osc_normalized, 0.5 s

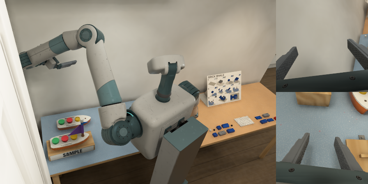R 433 -69 73, 31 66 -69, 90 -43 1, 64. L 667 160 640, 30 -91 -27, -90 -18 -41, 128. Camera -400 641 1317, 54 -56 -63, -65 -75 11

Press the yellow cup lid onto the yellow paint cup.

[-0.571, -0.468, -0.051, -0.001, -0.002, 0.022, 0.00, 0.001, -0.003, 0.000, 0.000, 0.000, 0.000, -1.00]
